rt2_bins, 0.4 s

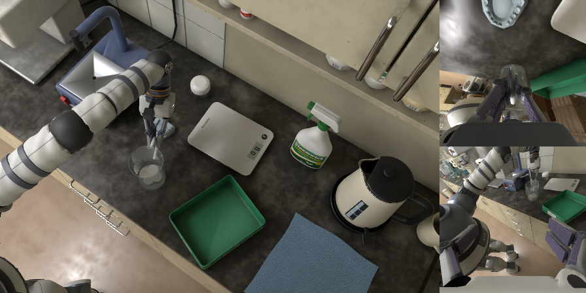R 292 -111 311, -8 86 -50, 95 -7 -29, 120. L 437 384 108, -20 -48 -85, 92 -38 0, 9. Camera 503 -109 1134, 9 40 -91, 98 -19 2

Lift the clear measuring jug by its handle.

0 128 128 128 128 128 128 0 128 128 157 128 128 128 255
